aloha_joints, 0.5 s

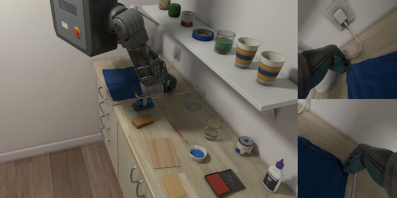R joints 15 14 -46 82 -15 -71 76, 507 -115 15, -1 1 -100, 90 -44 -1, 0, tips 14 37 125, 22 47 124, 4 47 126, -13 47 122. L joints 39 18 -56 50 20 -33 28, 665 193 15, 7 10 -99, -98 21 -5, 0, tips 13 -42 124, 21 -48 125, 4 -47 126, -12 -47 122. Torso joints 582. Base. Camera -646 -1049 958, 59 57 -57, 72 -69 6
[0.683, 0.321, -0.977, 0.872, 0.344, -0.582, 0.493, 0.00, 0.013, -0.042, 0.124, 0.021, -0.048, 0.125, 0.004, -0.047, 0.126, -0.012, -0.047, 0.122, 0.259, 0.251, -0.811, 1.439, -0.259, -1.244, 1.328, 0.00, 0.014, 0.037, 0.125, 0.022, 0.047, 0.124, 0.004, 0.047, 0.126, -0.013, 0.047, 0.122, 0.582, 0.000, 0.000, 0.000]

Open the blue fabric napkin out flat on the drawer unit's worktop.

[0.631, 0.367, -0.954, 0.970, 0.231, -0.563, 0.569, 0.00, 0.015, -0.052, 0.121, 0.021, -0.044, 0.123, 0.004, -0.044, 0.124, -0.012, -0.048, 0.122, 0.253, 0.266, -0.803, 1.475, -0.256, -1.268, 1.314, 0.00, 0.016, 0.050, 0.121, 0.021, 0.043, 0.123, 0.004, 0.044, 0.124, -0.012, 0.047, 0.122, 0.582, 0.000, 0.000, 0.000]
